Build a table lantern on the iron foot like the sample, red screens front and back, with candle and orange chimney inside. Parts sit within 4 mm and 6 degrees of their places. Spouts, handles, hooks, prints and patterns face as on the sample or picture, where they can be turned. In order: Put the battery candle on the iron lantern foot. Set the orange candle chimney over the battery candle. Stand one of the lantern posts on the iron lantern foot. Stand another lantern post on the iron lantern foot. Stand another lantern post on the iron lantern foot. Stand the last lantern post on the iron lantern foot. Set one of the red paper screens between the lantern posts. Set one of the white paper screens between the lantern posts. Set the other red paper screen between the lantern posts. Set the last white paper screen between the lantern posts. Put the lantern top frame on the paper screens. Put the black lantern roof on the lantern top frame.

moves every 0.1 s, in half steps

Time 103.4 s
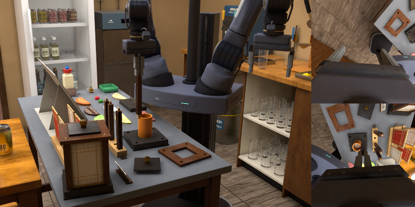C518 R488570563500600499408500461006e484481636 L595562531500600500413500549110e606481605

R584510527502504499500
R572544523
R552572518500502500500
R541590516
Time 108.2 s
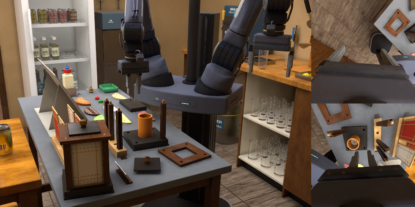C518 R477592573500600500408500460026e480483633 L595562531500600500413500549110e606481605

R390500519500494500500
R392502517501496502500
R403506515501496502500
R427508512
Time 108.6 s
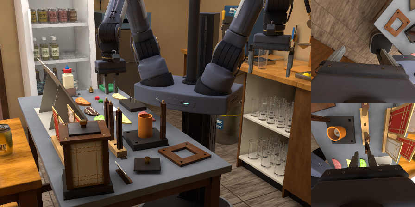C518 R456593576500600500410500457026e470484635 L595562531500600500413500549110e606481605

R459504507500498500500
R486500504
hold
hold
hold
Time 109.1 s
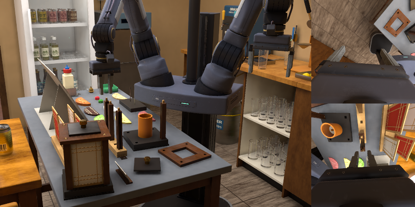C518 R452593577500600500410500456026e468484635 L595562531500600500413500549110e606481605

hold
R501500502
R503500501
hold
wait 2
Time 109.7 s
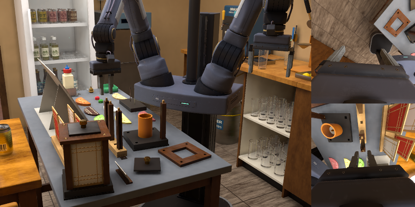C518 R453593577500600500410500456026e468484635 L595562531500600500413500549110e606481605

R499512503
R501526502500502500500
R501532502
R501528502
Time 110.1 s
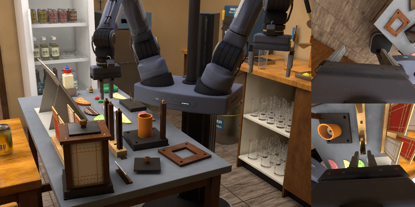C518 R453598576500600500410500457026e468486632 L595562531500600500413500549110e606481605

R499516503
R499504503
hold
R499498503499500498474
hold
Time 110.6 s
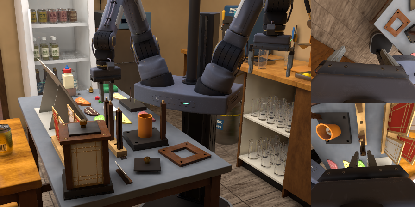C518 R453600576500600500410500457026e467486631 L595562531500600500413500549110e606481605

hold
R501500502
hold
hold
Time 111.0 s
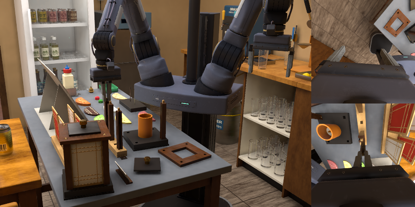C518 R453600576501600500410501457006e467486631 L595562531500600500413500549110e606481605

hold
hold
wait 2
R499476503e510492512
R503452505
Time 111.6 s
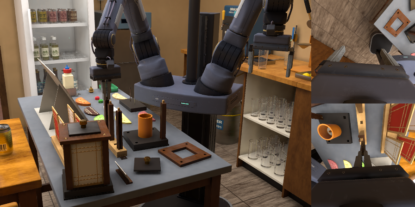C518 R453597576501600500410501457006e468486632 L595562531500600500413500549110e606481605

R528444513500504500500
R554452525501508502500
R578468535501508502500
R587486539500510500500
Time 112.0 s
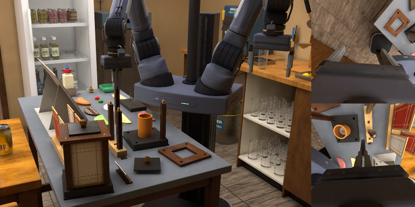C518 R466588582500600500408500462006e473481641 L595562531500600500413500549110e606481605

R570512531
R538528518500504500500
R515524509
R505508504
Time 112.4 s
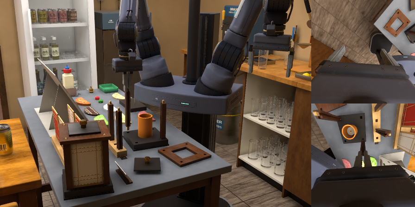C518 R473592585500600500407500464006e476480642 L595562531500600500413500549110e606481605

hold
hold
R500506500
R499514498
R500520500499500498500
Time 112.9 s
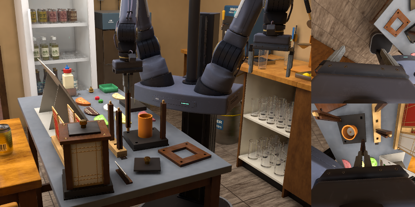C518 R473594584500600500407500464006e476481640 L595562531500600500413500549110e606481605

R499520503
R499518506
R499522506
R499526503
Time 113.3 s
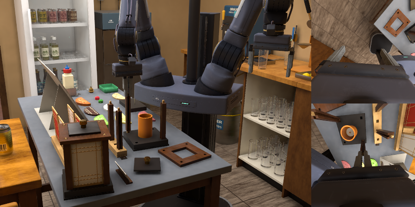C518 R473597584500600499407500464006e476481638 L595562531500600500413500549110e606481605

R499528503
hold
R499512506
hold
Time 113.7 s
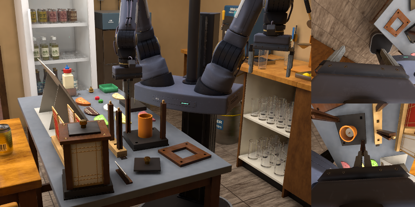C518 R473600584500600499407500464006e476482636 L595562531500600500413500549110e606481605

hold
R499504503502500499500
R499498503
R499496503
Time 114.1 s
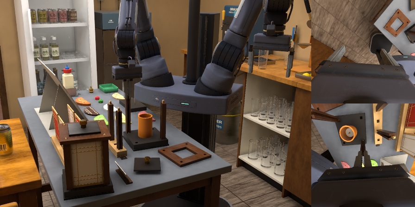C518 R473600584501600500407501464006e476482637 L595562531500600500413500549110e606481605

hold
hold
R499496503500500500520
hold
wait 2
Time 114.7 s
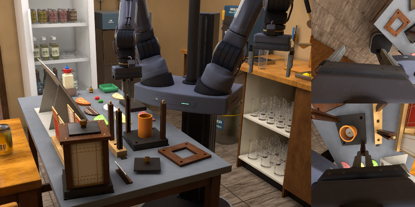C518 R473599584501600500407501464018e475482637 L595562531500600500413500549110e606481605

hold
hold
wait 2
R501478502
R495460496
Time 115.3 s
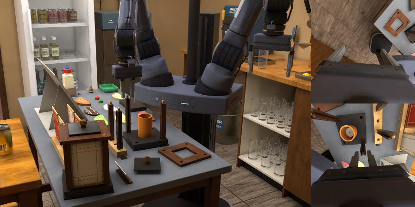C518 R473598584501600500407501464026e475482638 L595562531500600500413500549110e606481605

R478460476500496500500
R457474456500492500500
R445488440501492502500
R444500439501492502500
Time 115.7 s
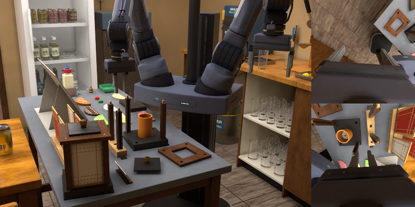C518 R465592575501600500408501460026e473483636 L595562531500600500413500549110e606481605

R455506448501492502500
R463508462500494500500
R481506481
R492502495
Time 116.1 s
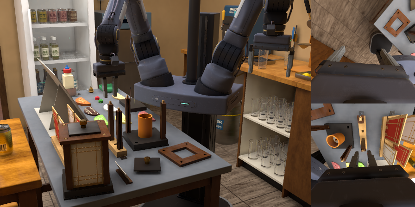C518 R457593567501600501410501457026e470487628 L595562531500600500413500549110e606481605

R501500502498500501500
hold
hold
R500512500e505502490
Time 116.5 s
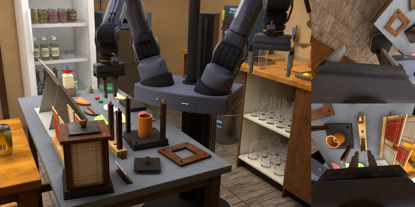C518 R458593567500600500410500457026e470487628 L595562531500600500413500549110e606481605

R500526500e505506482
R501530502
R499528503
R499516503
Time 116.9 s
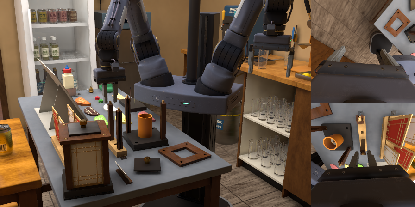C518 R458599566500600500410500457026e471489624 L595562531500600500413500549110e606481605

R501504502497500499500
hold
R499498503500500500474
hold
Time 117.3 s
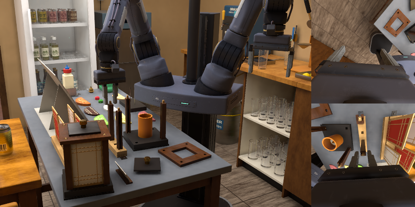C518 R458600566500600500410500457026e470489624 L595562531500600500413500549110e606481605

hold
hold
hold
hold
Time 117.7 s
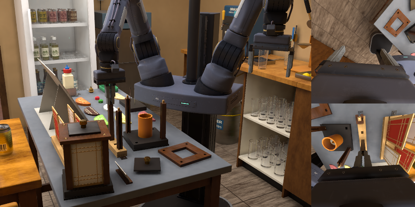C518 R458600566500600500410500457006e471489624 L595562531500600500413500549110e606481605

hold
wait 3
R499474503
R506450501
R531444492500502500500
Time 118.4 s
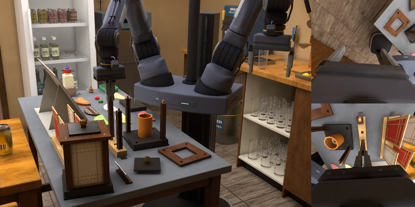C518 R458595566500600500410500457006e471487627 L595562531500600500413500549110e606481605

R560456485500506500500
R586470475500510500500
R599488472500510500500
R587512477500508500500
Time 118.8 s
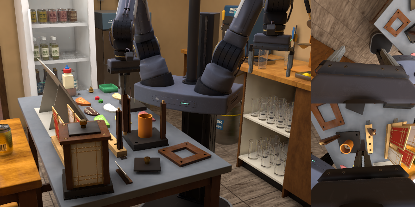C518 R474588561500600500408500462006e479486626 L595562531500600500413500549110e606481605

R563528483500506500500
R533522493
hold
hold
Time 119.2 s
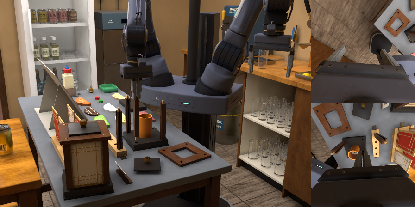C518 R483592558500600501407500465006e483488622 L595562531500600500413500549110e606481605

R498500504
hold
R500504504498500501500
R500510507
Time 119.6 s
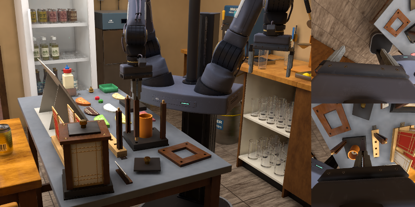C518 R483593559500600500407500464006e483488622 L595562531500600500413500549110e606481605

R500514507497500499500
R499516503
R499516503
R499516503
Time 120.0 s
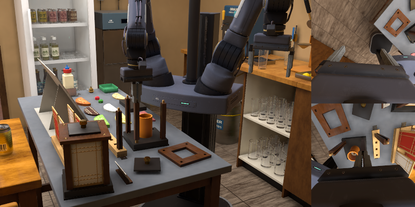C518 R483596559500600499407500464006e483488621 L595562531500600500413500549110e606481605

R499520503
R498524504e510508486
R498526504e509510485
R499528506
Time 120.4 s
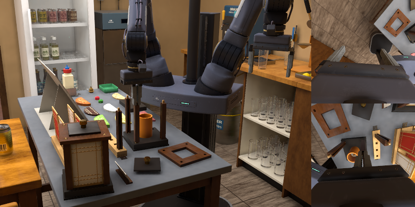C518 R483599559500600498407499465006e484489619 L595562531500600500413500549110e606481605

hold
hold
R498506504
R499498503
hold
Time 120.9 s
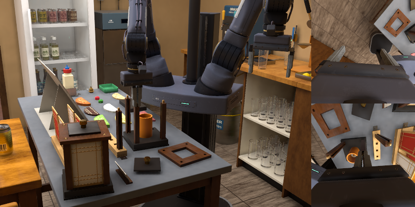C518 R483599559500600498406499465006e484489619 L595562531500600500413500549110e606481605

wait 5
R498496504
hold
R498496504501500502500
hold
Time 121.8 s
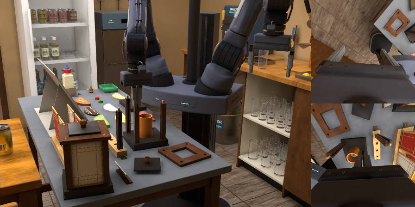C518 R483599559500600499406499465006e484489619 L595562531500600500413500549110e606481605

hold
R499496503500500500520
hold
hold
hold
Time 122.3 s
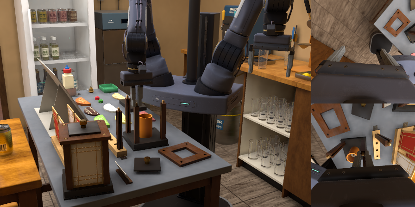C518 R483599559500600499406499465013e484489619 L595562531500600500413500549110e606481605

hold
hold
hold
hold
R494472499
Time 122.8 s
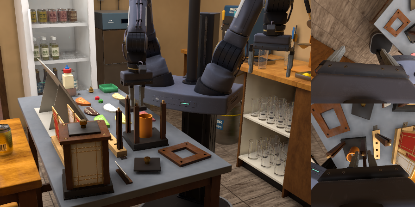C518 R483599559500600499406499465026e484489619 L595562531500600500413500549110e606481605

R486450493500498500500
R457456471500492500500
R431482449502488499500
R427502447502490499500
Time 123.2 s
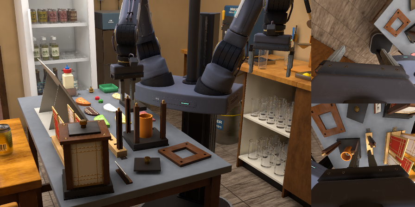C518 R473592551500600500409500459026e480490619 L595562531500600500413500549110e606481605

R444510458502492499500
R470508479
hold
hold
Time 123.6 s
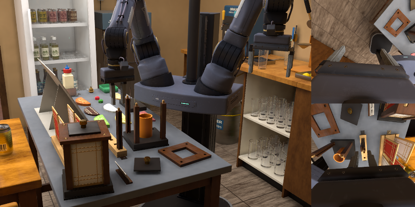C518 R467593547501600500410501457026e476494613 L595562531500600500413500549110e606481605

R499498503
R498500501
R500512500
R502526499498500501500
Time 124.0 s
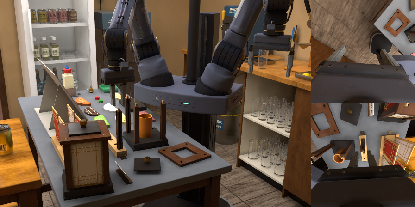C518 R467595546500600500410500457026e476495613 L595562531500600500413500549110e606481605

R503530501
R501528502
R499516503
R499506503
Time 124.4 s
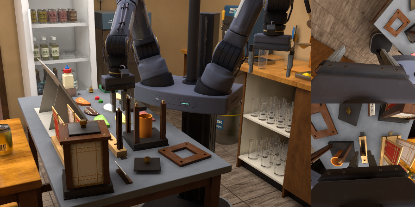C518 R468600546500600500410500457026e476497611 L595562531500600500413500549110e606481605

hold
R499498503500500500474
hold
hold
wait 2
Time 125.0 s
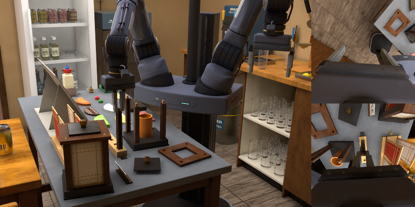C518 R468600546500600500410500457008e476497611 L595562531500600500413500549110e606481605

hold
hold
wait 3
R499474503
R500448507
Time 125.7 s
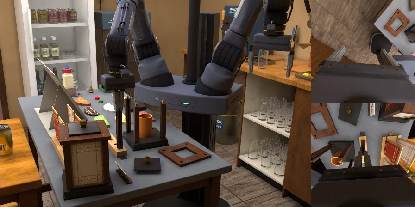C518 R468598546500600500410500457006e476496611 L595562531500600500413500549110e606481605

R499432527500502500500
R500426552
R506422572500502500500
R516424580500504500500
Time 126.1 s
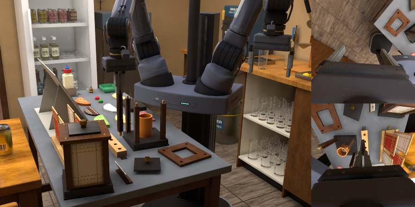C518 R468583555500600500409500458006e476487624 L595562531500600500413500549110e606481605

R532424579
R546426575500504500500
R561444575e513472582
R569464581502504499500
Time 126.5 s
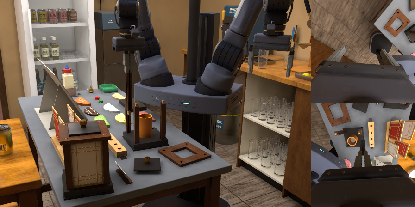C518 R478569571500600499408499460006e477479644 L595562531500600500413500549110e606481605

R573482584503504501500
R573496584500504500500
R567522578500504500500
R555546567502504499500
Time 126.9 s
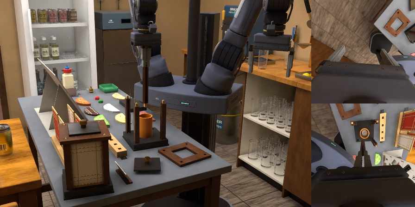C518 R493568588499600499407499463006e477477658 L595562531500600500413500549110e606481605

R537576543
R520596523
R508592512
R504576509
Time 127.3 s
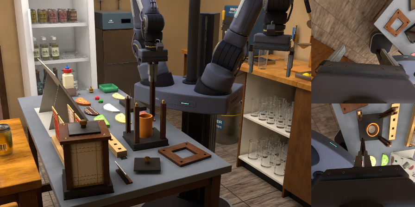C518 R499587594500600501407500464006e481477651 L595562531500600500413500549110e606481605

R502544506
hold
hold
hold
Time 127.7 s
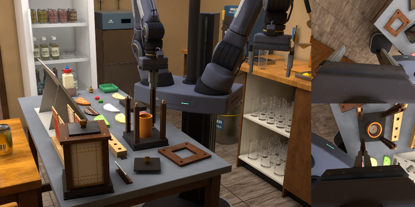C518 R499592594500600500407500464006e483478647 L595562531500600500413500549110e606481605

R501504502
R501512502500502500500
R501516502
R501514502
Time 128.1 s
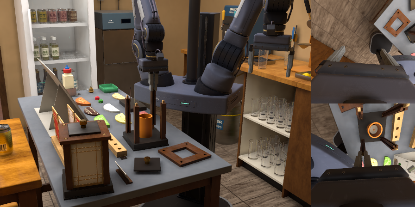C518 R499595594500600500406500465006e483478645 L595562531500600500413500549110e606481605

R499514503
R499516503497500499500
R499518503
R499520506
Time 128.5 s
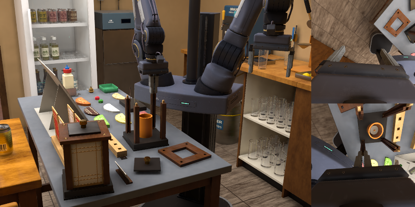C518 R499597594500600499406500465006e484479643 L595562531500600500413500549110e606481605

R499524506
R499524506
R498518504
hold
